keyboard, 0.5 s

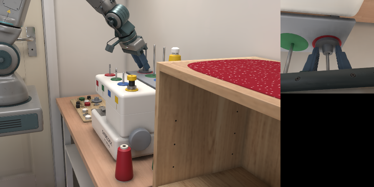R 17 205 1129, 44 85 30, -57 1 82, 34. Camera 1160, 0 27 96, 100 -2 0

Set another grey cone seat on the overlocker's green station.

> a64 r25 w33 q12
